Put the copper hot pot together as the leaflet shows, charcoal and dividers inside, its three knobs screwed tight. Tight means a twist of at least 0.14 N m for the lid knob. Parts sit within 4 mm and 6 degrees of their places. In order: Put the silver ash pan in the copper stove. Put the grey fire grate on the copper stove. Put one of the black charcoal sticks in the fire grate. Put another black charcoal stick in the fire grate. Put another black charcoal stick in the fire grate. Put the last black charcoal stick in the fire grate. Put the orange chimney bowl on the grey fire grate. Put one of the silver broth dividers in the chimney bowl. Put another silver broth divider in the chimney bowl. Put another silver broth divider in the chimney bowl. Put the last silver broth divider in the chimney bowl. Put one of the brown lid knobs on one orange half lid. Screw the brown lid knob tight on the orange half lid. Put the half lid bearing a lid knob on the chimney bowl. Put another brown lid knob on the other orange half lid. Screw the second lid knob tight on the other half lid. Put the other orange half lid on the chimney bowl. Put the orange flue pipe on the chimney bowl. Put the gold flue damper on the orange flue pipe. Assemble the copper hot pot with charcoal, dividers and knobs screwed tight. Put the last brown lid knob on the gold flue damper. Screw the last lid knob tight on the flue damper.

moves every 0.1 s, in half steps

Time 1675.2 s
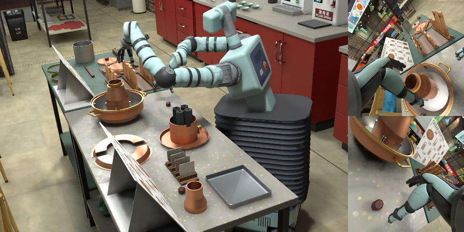C526 R470714770500600500405500532081t513489603i518589604m504590605e513672835 L431660735501600501564500423081t513511603i518411604m503410606e480656666

hold
hold
hold
hold
hold
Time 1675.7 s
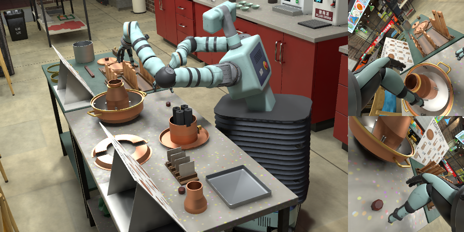C526 R470714770500600500405500532081t513489603i518589604m504590605e513672835 L431660735501600501564500423081t513511603i518411604m503410606e480656666

B505495500
B516487500
B524480501
B525478500
B519483500
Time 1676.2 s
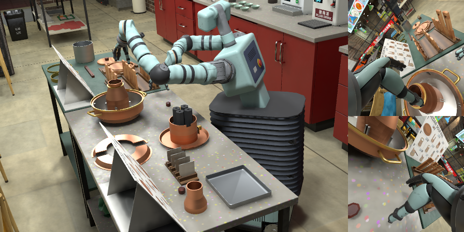C526 R463715783501600499405501533081t513489603i518589604m504590605e508673846 L424661749501600500564499423081t513511603i518411604m503410606e474656677

hold
hold
hold
hold
hold
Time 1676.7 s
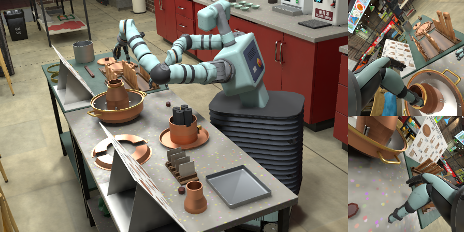C526 R464714782500600500405500532081t513489603i518589604m504590605e506672847 L425660747501600501564500424081t513511603i518411604m503410606e474656679

hold
hold
hold
hold
hold
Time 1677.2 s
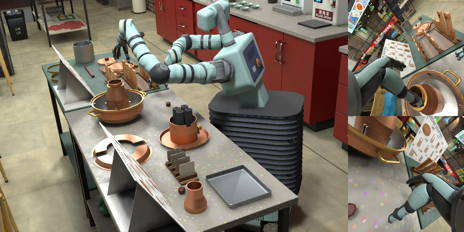C526 R464714782500600500405500532081t513489603i518589604m504590605e506672847 L425660747500600501564500424081t513511603i518411604m503410606e474656679

hold
hold
hold
hold
hold
hold
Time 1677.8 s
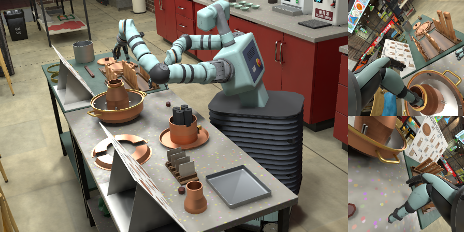C526 R464714783500600500405500532081t513489603i518589604m504590605e506672847 L424660748501600501564500424081t513511603i518411604m503410606e474656679

hold
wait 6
B497502500
B489510500
B480519501
B475524501
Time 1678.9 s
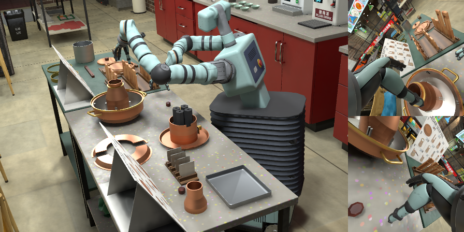C526 R466715778500600499405501532081t513489603i518589604m504590605e509672841 L427660743501600500564499424081t513511603i518411604m503410606e477656673

B478521501
B488511501
hold
hold
hold
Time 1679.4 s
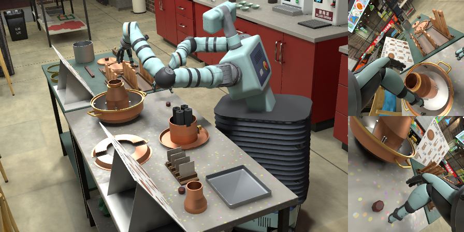C526 R469715770500600499405501532081t513489603i518589604m504590605e512673834 L430661735501600500565499424081t513511603i518411604m503410606e479656666

hold
hold
hold
hold
hold
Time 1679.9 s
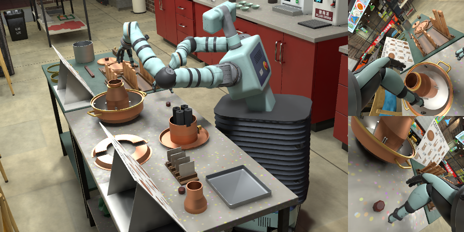C526 R470714769500600500405500532081t513489603i518589604m504590605e512672834 L431660734501600501565500424081t513511603i518411604m503410606e480656665

hold
hold
hold
hold
B502498500
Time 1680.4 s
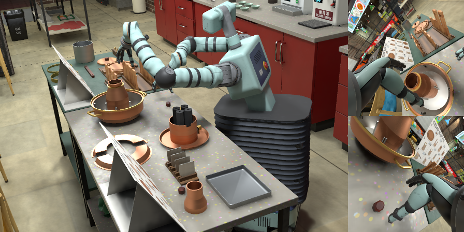C526 R470714769500600500405500532081t513489603i518589604m504590605e512672834 L430660734501600501565500424081t513511603i518411604m503410606e480656665

B510490499
B520480498
B525476498
B522479498
B513488499
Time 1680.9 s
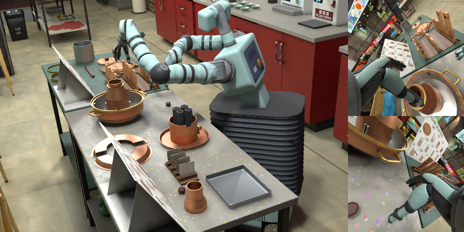C526 R464715784501600499406501533081t513489603i518589604m504590605e507673847 L424661749501600500564499423081t513511603i518411604m503410606e474656679

hold
hold
hold
hold
hold
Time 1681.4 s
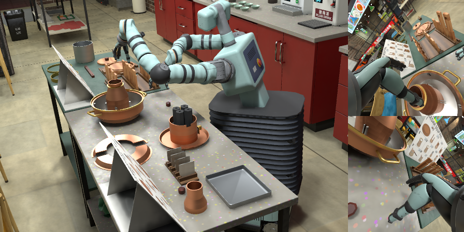C526 R464714783500600500405500533081t513489603i518589604m504590605e507672848 L425660748500600501564500423081t513511603i518411604m503410606e474656680

hold
hold
hold
hold
hold
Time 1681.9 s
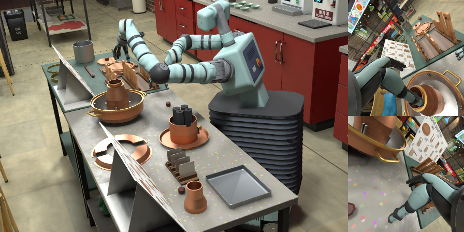C526 R464714783500600500405500533081t513489603i518589604m504590605e507672848 L425660748500600501564500423081t513511603i518411604m503410606e474656680

hold
hold
hold
hold
hold
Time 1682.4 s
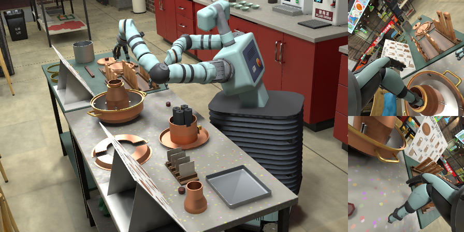C526 R464714783500600500405500533081t513489603i518589604m504590605e507672848 L424660748501600501564500423081t513511603i518411604m503410606e474656680

hold
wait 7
B497503500
B488511501
B479520502
B474525502
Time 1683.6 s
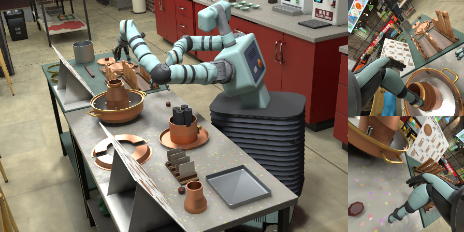C526 R466715778500600499405501532081t513489603i518589604m504590605e509672841 L427661743501600500564499424081t513511603i518411604m503410606e477656673

B477522502
B487512501
hold
hold
hold
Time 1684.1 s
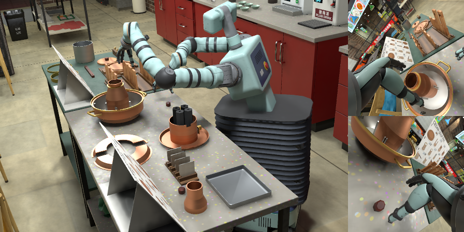C526 R469715769500600499405501532081t513489603i518589604m504590605e513673834 L430661735501600500565499424081t513511603i518411604m503410606e480656666

hold
hold
hold
hold
hold
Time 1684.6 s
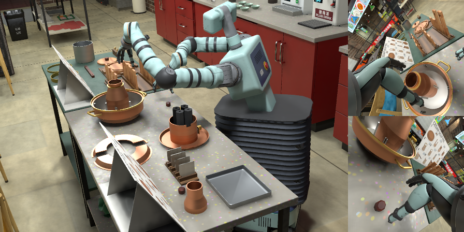C526 R470714768500600500405500532081t513489603i518589604m504590605e512672833 L431660733501600501565500424081t513511603i518411604m503410606e480656665

hold
hold
hold
hold
B501499500
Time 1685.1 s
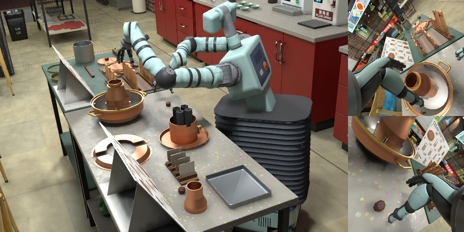C526 R470714768500600500405500532081t513489603i518589604m504590605e512672833 L431660733501600501565500424081t513511603i518411604m503410606e480656665

B509492500
B519482500
B525476500
B523478499
B514486500
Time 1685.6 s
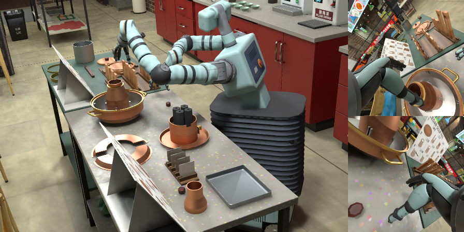C526 R465715780500600500405500532081t513489603i518589604m504590605e507673846 L426661745501600500565500424081t513511603i518411604m503410606e475656677

hold
hold
hold
hold
hold
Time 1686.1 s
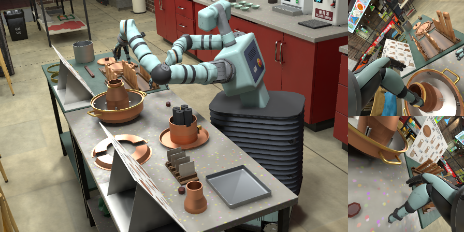C526 R464714781500600500405500532081t513489603i518589604m504590605e506672847 L425660746500600501565500424081t513511603i518411604m503410606e475656678

hold
hold
hold
hold
hold
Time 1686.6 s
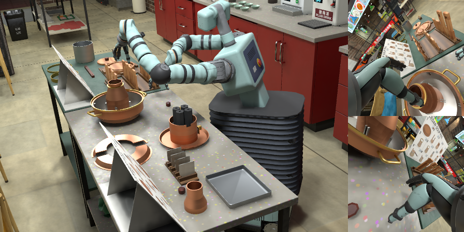C526 R464714782500600500405500532081t513489603i518589604m504590605e506672847 L425660746500600501565500424081t513511603i518411604m503410606e475656678

hold
hold
hold
hold
hold
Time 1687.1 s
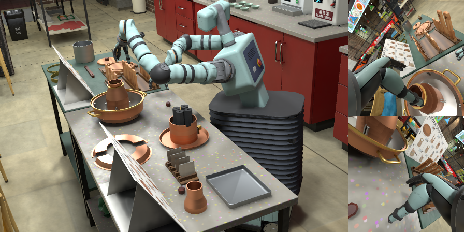C526 R464714782500600500405500532081t513489603i518589604m504590605e506672847 L425660747501600501565500424081t513511603i518411604m503410606e475656678

hold
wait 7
B497503500
B488511499
B479520499
B476524499
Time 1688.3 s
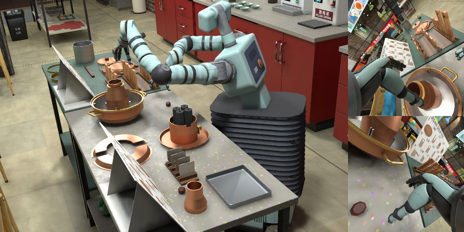C526 R466715779500600499405501532081t513489603i518589604m504590605e509672840 L426661744501600500565499424081t513511603i518411604m503410606e477656672

B481520499
B491510500
hold
hold
hold
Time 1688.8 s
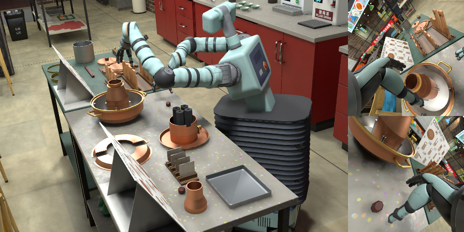C526 R469715770500600500405500532081t513489603i518589604m504590605e512673835 L430661735501600500564500424081t513511603i518411604m503410606e479656666

hold
hold
hold
hold
hold
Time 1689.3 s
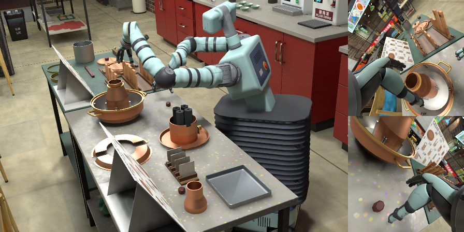C526 R469714769500600500405500532081t513489603i518589604m504590605e512672834 L430660734501600501565500424081t513511603i518411604m503410606e480656666

hold
hold
hold
hold
B502498500
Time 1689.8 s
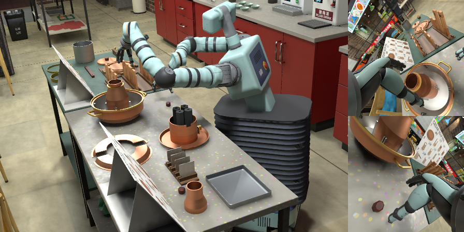C526 R469714769500600500405500532081t513489603i518589604m504590605e512672834 L430660734501600501564500424081t513511603i518411604m503410606e480656666

B510490500
B520480500
B525475500
B521479499
B512489499
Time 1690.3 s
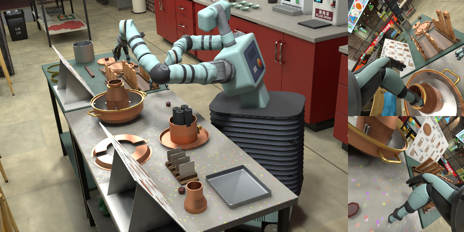C526 R464715784501600499405501532081t513489603i518589604m504590605e507673847 L424661749501600500564499423081t513511603i518411604m503410606e474656679

hold
hold
R504496495
hold
hold
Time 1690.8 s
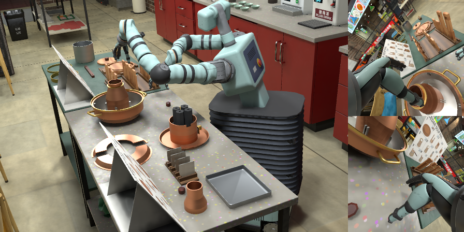C526 R464714782500600500405500532081t513489603i518589604m504590605e507672847 L425660747501600501564500423081t513511603i518411604m503410606e474656679

hold
hold
hold
hold
hold
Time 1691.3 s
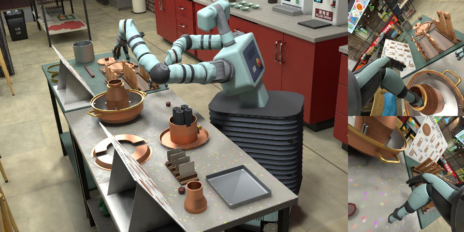C526 R464714783500600500405500532081t513489603i518589604m504590605e506672847 L425660748500600501564500423081t513511603i518411604m503410606e474656679

hold
hold
hold
hold
hold
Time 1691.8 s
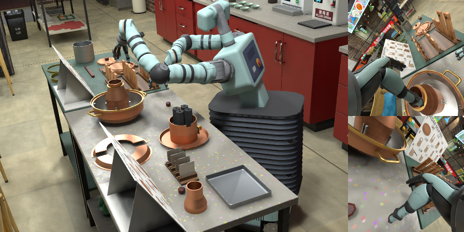C526 R464714783500600500405500532081t513489603i518589604m504590605e506672847 L424660748501600501564500423081t513511603i518411604m503410606e474656679

hold
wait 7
B496504500
B487514500
B478522500
B476524500
